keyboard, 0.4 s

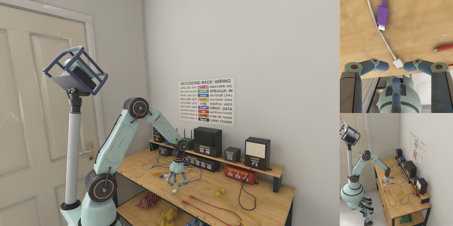R 5 583 948, -15 99 -4, 10 -3 -99, 34, tips 0 -25 133, 21 12 133, -22 12 132. Base. Camera 628, -1 15 99, 100 5 0

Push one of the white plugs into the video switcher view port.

> a4 f31 w12 e8 z4 thumb 0 -2 0 index 2 1 0 middle -2 1 0
